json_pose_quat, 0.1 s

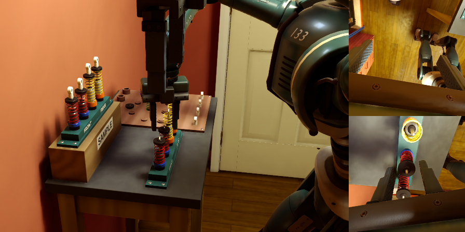R 404 -17 107, 0 -1 -100, -93 -37 0, 42. L 316 366 388, 0 0 -100, 0 -100 0, 110. Base. Camera 218 835 547, 17 -89 -43, -98 -19 1
{"right": {"position": [0.404, -0.017, 0.107], "rotation": [0.001, 0.827, -0.562, 0.003], "gripper": 0.042}, "left": {"position": [0.316, 0.366, 0.388], "rotation": [0.000, -1.000, -0.001, 0.000], "gripper": 0.110}, "base": [0.000, 0.000, 0.000]}

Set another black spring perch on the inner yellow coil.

{"right": {"position": [0.404, -0.038, 0.133], "rotation": [0.002, 0.816, -0.578, 0.002]}}
